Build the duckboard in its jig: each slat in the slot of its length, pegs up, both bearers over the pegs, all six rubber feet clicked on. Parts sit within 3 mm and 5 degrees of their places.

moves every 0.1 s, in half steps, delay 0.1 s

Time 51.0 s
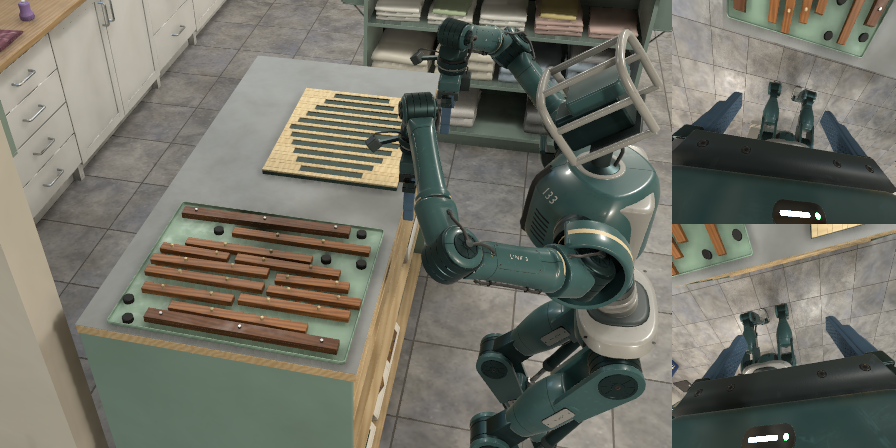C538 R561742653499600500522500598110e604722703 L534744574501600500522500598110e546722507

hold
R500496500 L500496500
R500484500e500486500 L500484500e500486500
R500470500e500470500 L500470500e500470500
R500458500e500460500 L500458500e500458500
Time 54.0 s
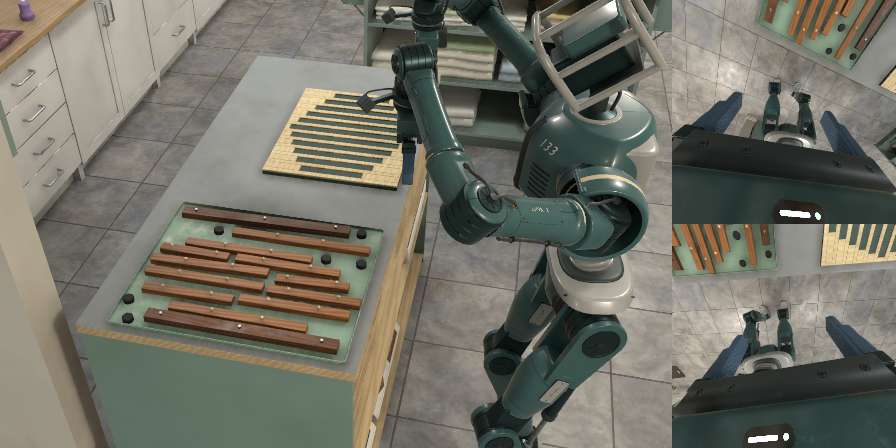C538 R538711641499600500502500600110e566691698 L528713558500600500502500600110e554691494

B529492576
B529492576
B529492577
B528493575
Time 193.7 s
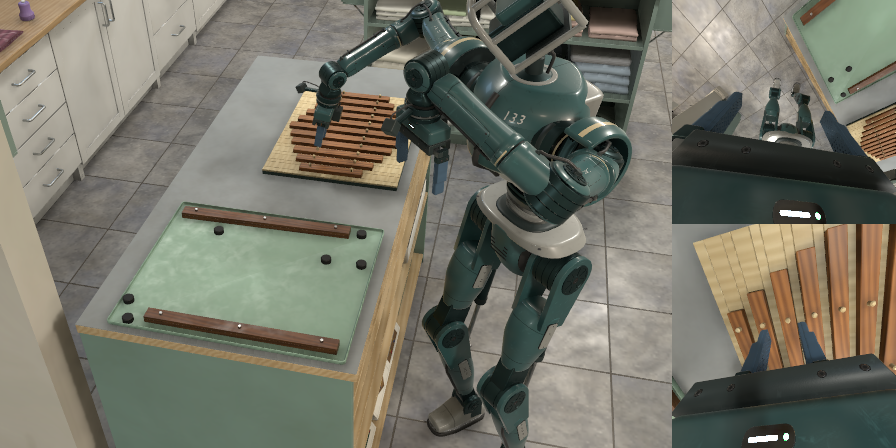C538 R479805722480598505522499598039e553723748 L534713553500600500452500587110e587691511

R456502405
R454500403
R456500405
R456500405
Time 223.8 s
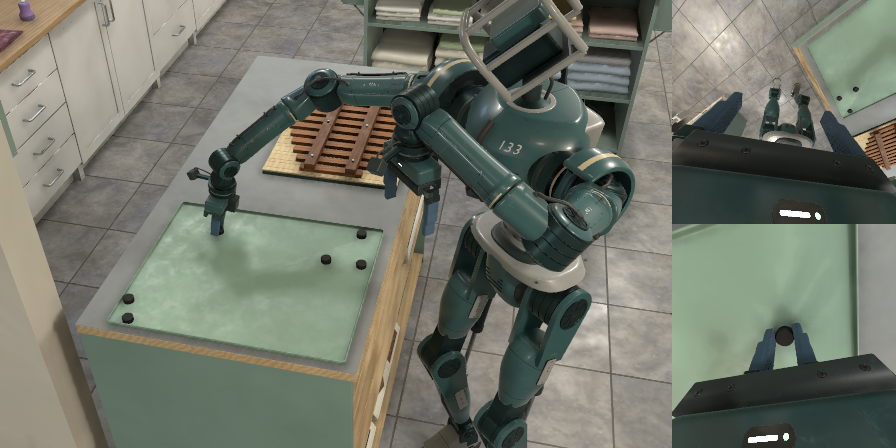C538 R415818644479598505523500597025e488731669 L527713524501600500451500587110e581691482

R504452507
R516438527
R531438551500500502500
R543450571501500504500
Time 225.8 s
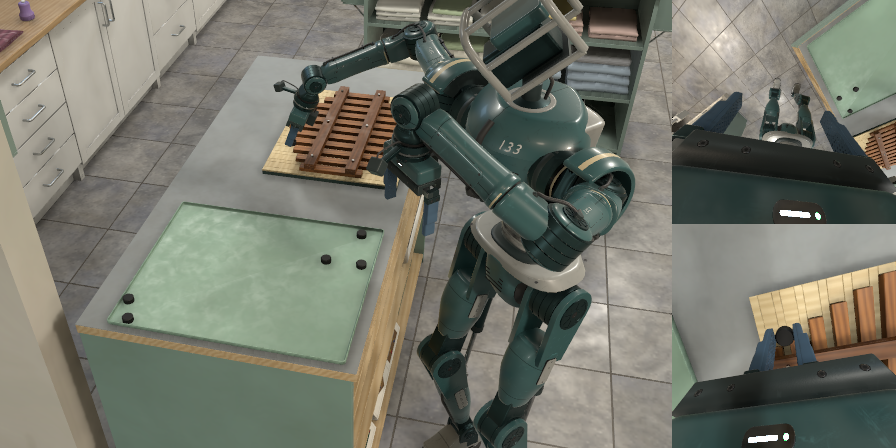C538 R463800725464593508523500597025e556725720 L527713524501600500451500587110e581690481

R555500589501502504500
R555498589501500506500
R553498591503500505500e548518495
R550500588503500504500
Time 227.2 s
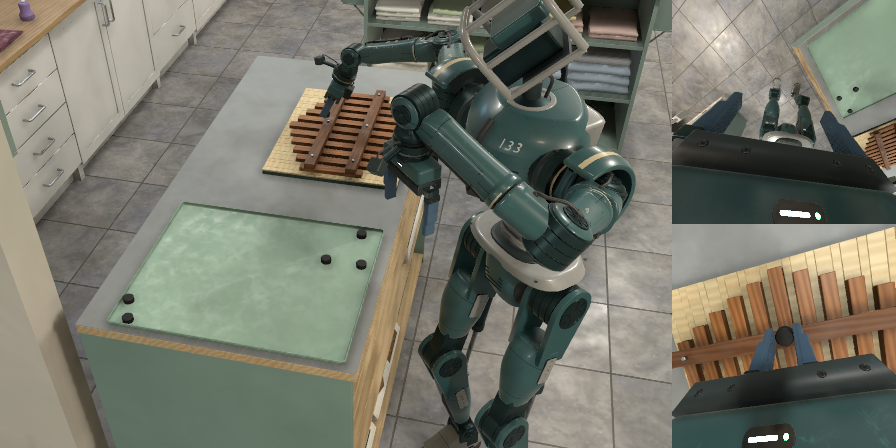C538 R485802761459591510523500597025e569731719 L527713524501600500451500587110e581690481

R519508494502500498500e520508498
R515510495e510506500
R504512499
R500516500
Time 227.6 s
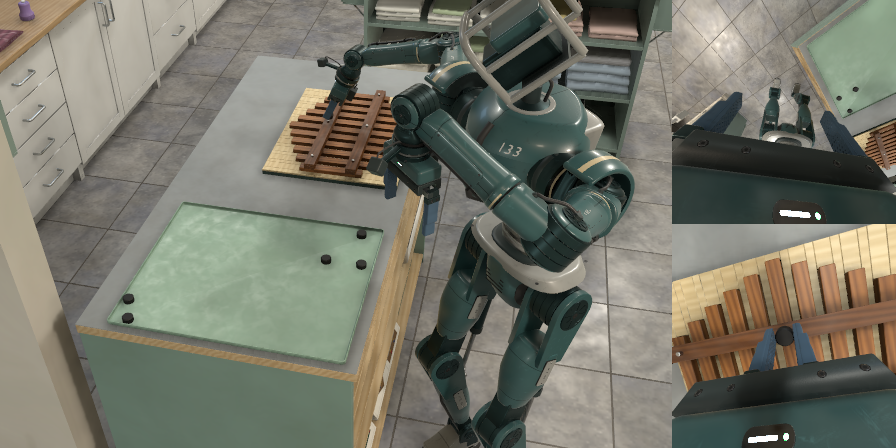C538 R488804760460591511523499597025e572732719 L528713524500600500451500587110e581691482

R498514500
R494510501
R488504502500500498500
R490502502496500489500
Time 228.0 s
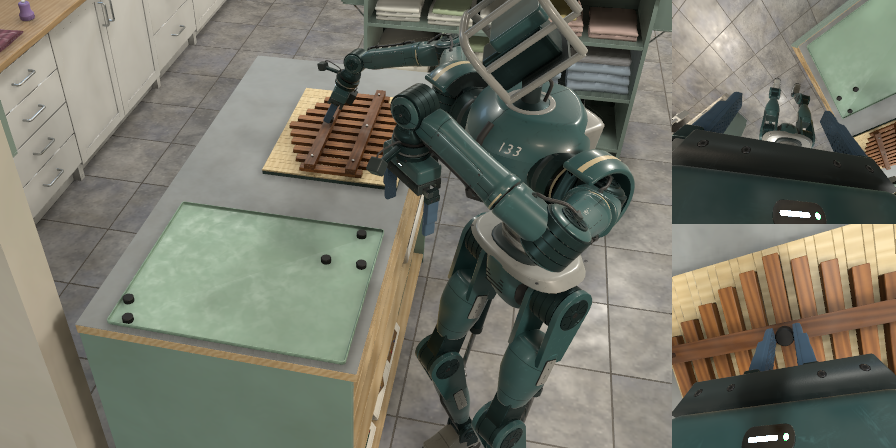C538 R487807761460591510523499597025e570733719 L528713524500600500451500587110e581691482

R498506500493500477500
R502508500495500473500
R504508499495500473500
R504504499496500482500
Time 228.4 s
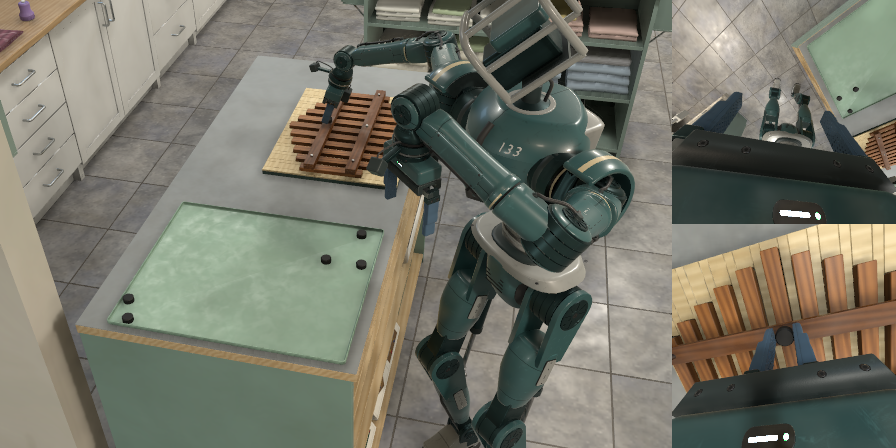C538 R486808761475597506523500597025e559730720 L527713524501600500451500587110e581691482

R502502500
hold
hold
R500510502
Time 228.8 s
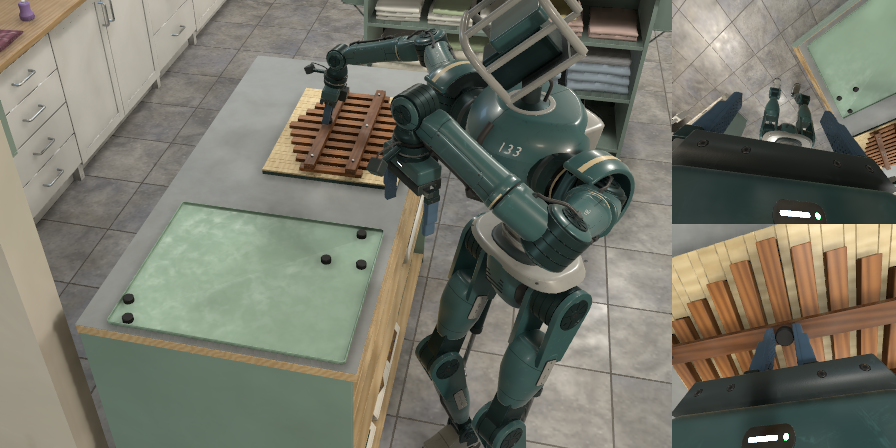C538 R487808760480598505523499597025e558730720 L527713524500600500451500587110e581691482

R500516502
R500506502
R502494502
R502490500
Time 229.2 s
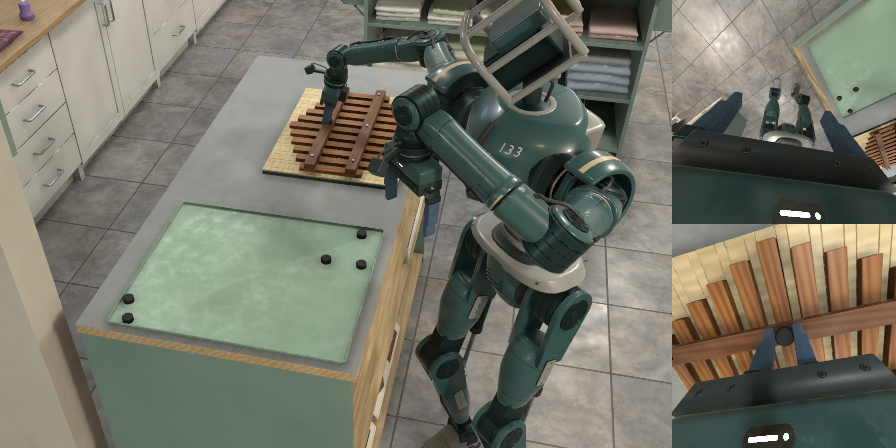C538 R487808760480598505523500597025e558730720 L527714524500600500451500587110e581691482

hold
hold
R500498500
hold
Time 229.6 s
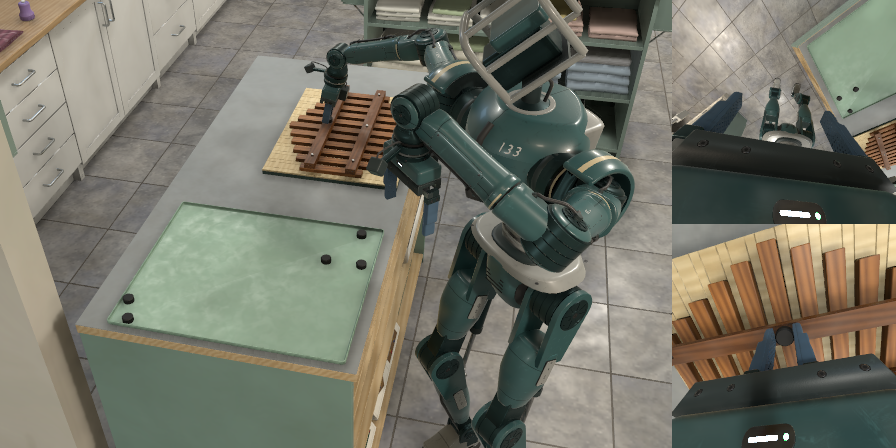C538 R487807761480598506523499597025e558729720 L527713524501600500451500587110e581691482

hold
hold
R500502500
R500506500500500500515
R500506500500500500509
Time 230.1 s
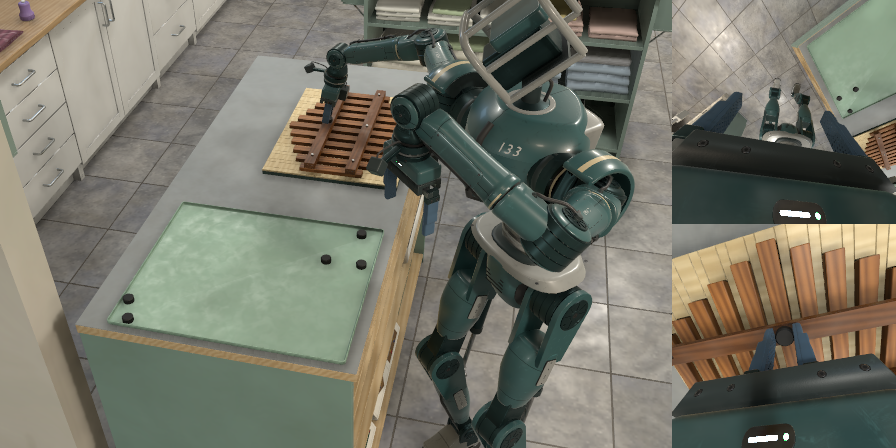C538 R487808761480598505523499597025e558730720 L527713524501600500451500587110e581691482

hold
hold
hold
hold
R502476498
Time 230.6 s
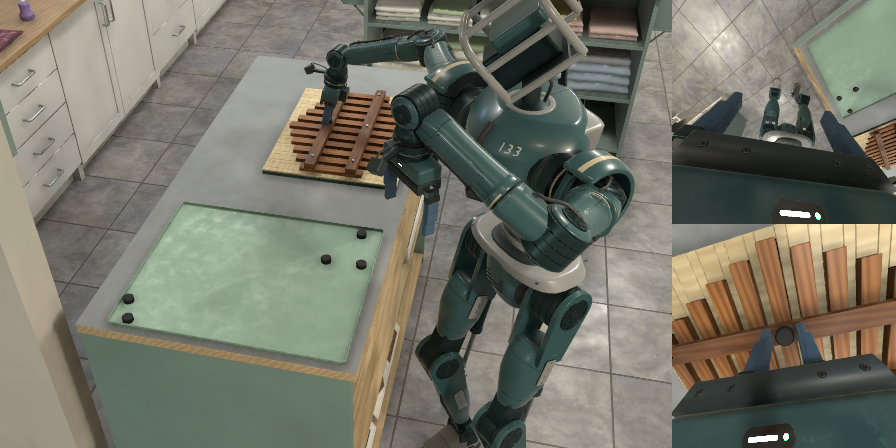C538 R487808761480598505523499597034e558730720 L527713524501600500451500587110e581691482

R506456489500500500503
R518458456
R527470423500504500500
R532484406500506500500
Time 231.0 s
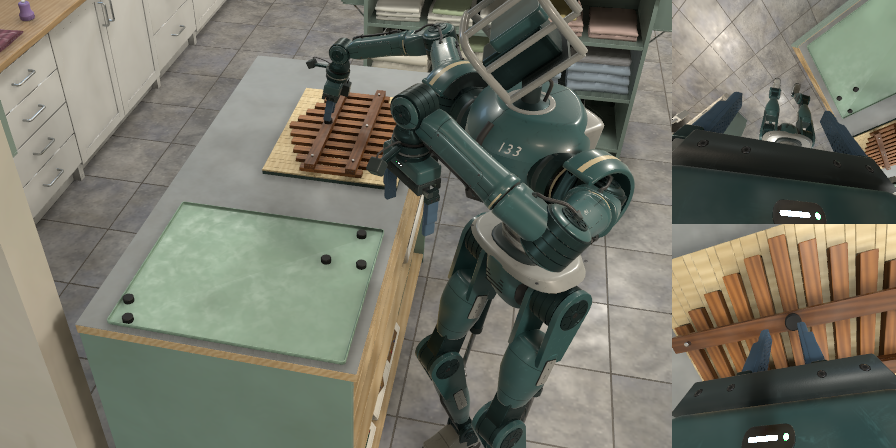C538 R490800752480598506524499597037e567724720 L527713524501600500451500587110e581691482

R531496400498508500500e554480493
R528502396498510500500e545486493
R526502395498510500500e535484493 Le502496500
R524502393498508498500e521486494
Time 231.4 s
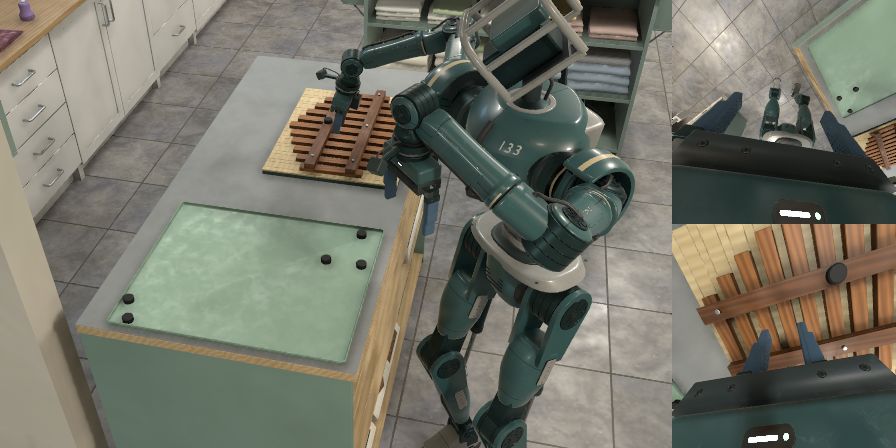C538 R496799730480598507531499595037e577720719 L527713524501600500451500587110e581691482

R520500396500508498500e514490497
R516500395500508500500e506492499
R513500393498510500500e494500501
R511504392498510498500e483508505
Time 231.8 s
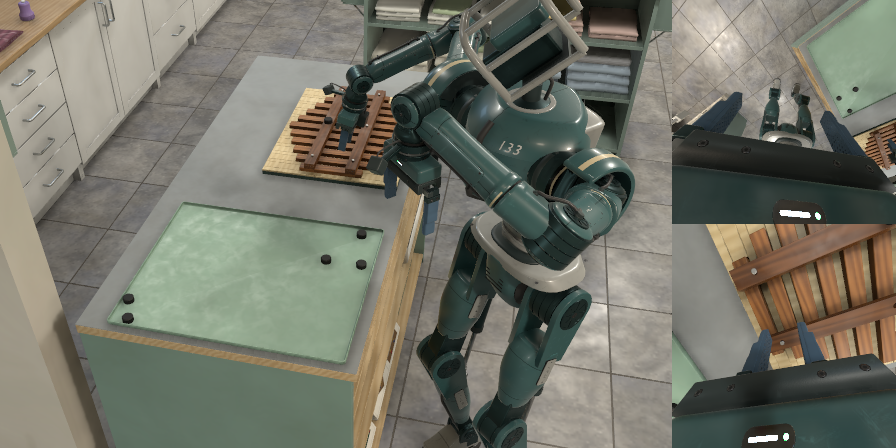C538 R500799707481598508537499593037e578718718 L528714524501600500451500587110e581691482

R505500393498508500500e471508508
R502500396500508500500e451516510
R499500394500510500500e435520513
R495500395498510500500e418520506
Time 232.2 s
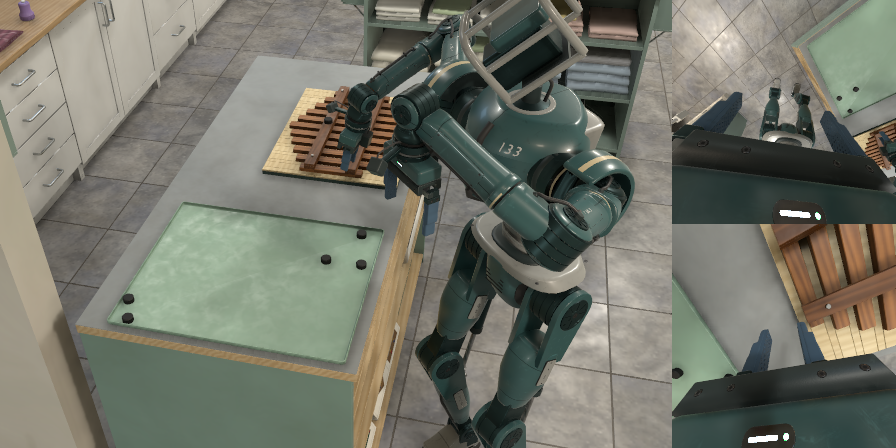C538 R501799683481598509543500590037e568721720 L527713524501600500451500587110e581691482

R493500395498510498500e399518504
R489500396500510500500e376516494
R485500397500510500500e364512482
R482500398500510500500
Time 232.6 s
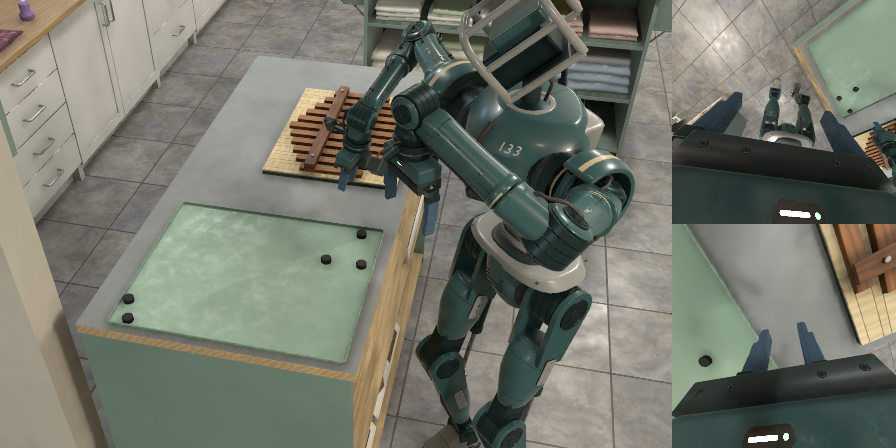C538 R499799660482598510550500587037e542725718 L527713524501600500451500587110e581691482

R478500398500508500500
R475502397498508500500
R473502397498510500500
R470504400500510500500
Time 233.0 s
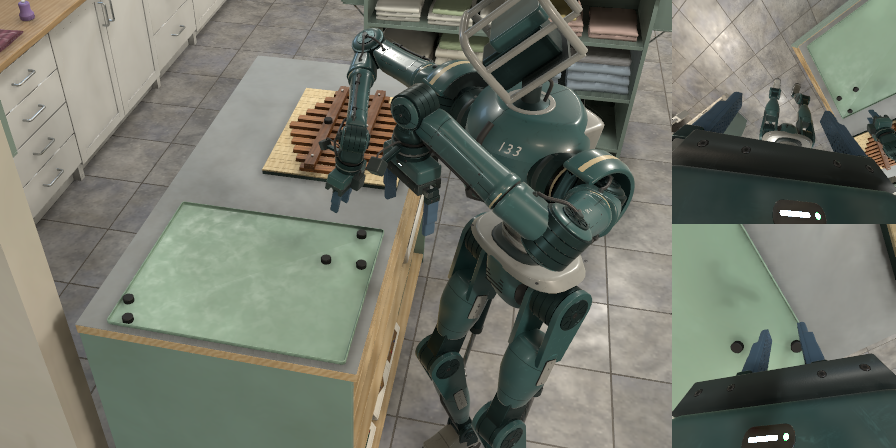C538 R493799638482598511555500583037e510723702 L527713524500600500451500587110e581691482

R468510402500508500500
R467522409498504500500e421498402
R470532420498502500500e441504410
R480538449e464506440
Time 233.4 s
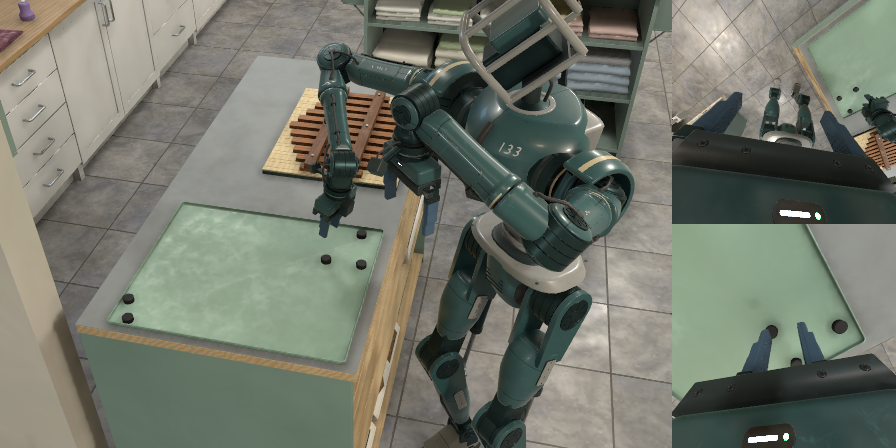C538 R487804618483598512559500581037e492723681 L527713524501600500451500587110e581691482

R491538477e484512469
R497524495498500500500
hold
R500500500
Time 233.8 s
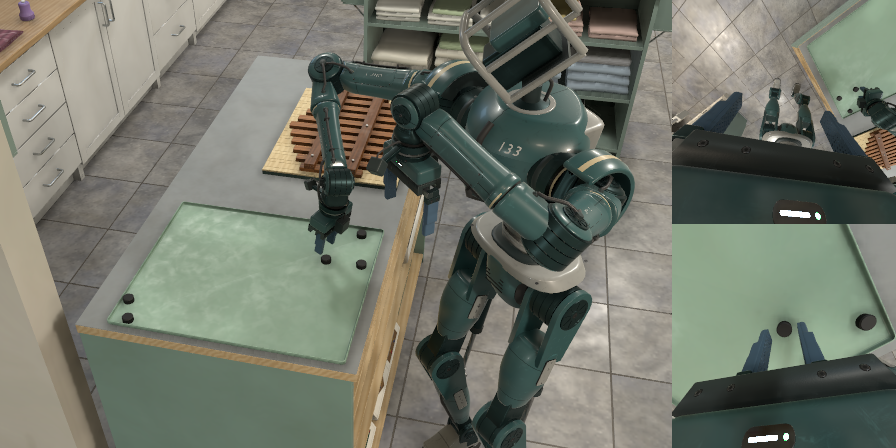C538 R485809615483598512559501580037e490725676 L527713524501600500451500587110e581691482

hold
hold
R499512496
R499524494498500500500
R499530496
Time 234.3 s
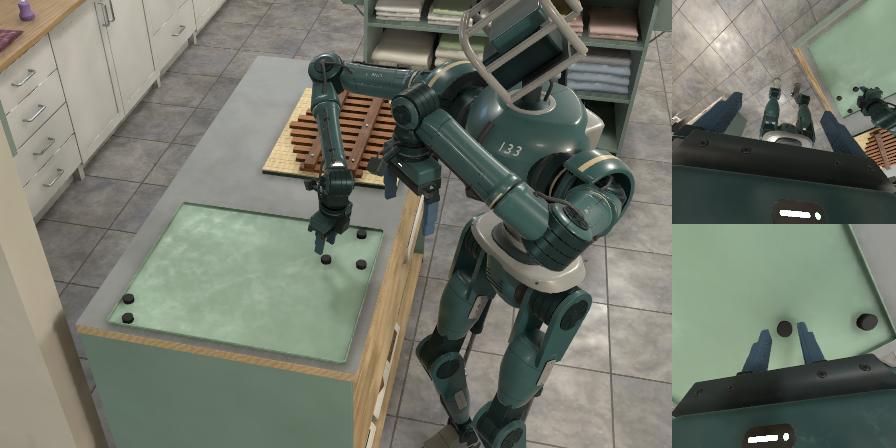C538 R485811614483598511559501581037e490726675 L527713524501600500451500587110e581691482

R500530498
R500528500
R502524500
R502518500
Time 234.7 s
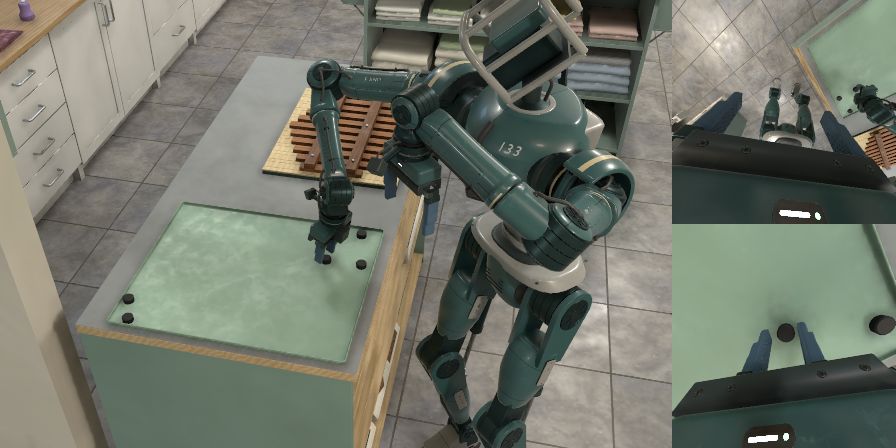C538 R485817614483598511559501581037e489729674 L527713524501600500451500587110e581691482

R500512500
R500508500
hold
R500502500
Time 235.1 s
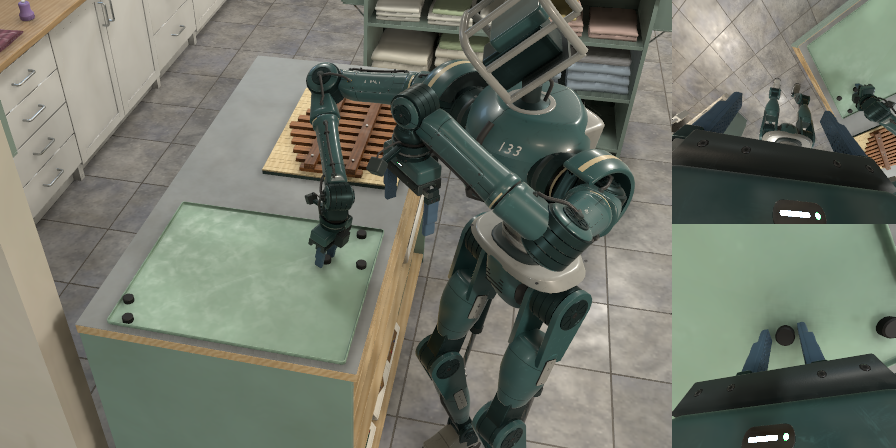C538 R485819614483598511559501581037e489730673 L527713524500600500451500587110e581691482

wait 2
R500498500
R500494500
R500494500
hold
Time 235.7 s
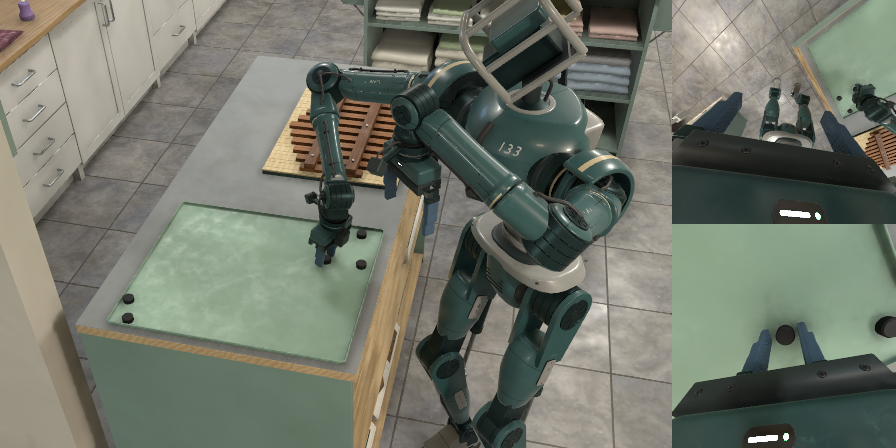C538 R485818614483598511559502581037e489729674 L527713524501600500451500587110e581691482

hold
R500500500500500500463
hold
hold
hold
